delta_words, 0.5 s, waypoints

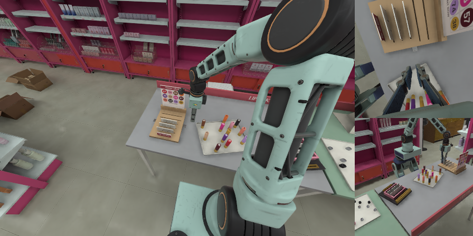R 92 546 453, 1 100 0, 18 0 98, 16. Base. Camera 672, 0 77 64, 100 0 0

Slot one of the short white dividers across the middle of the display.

R left 135 down 16 away 40 cw 3
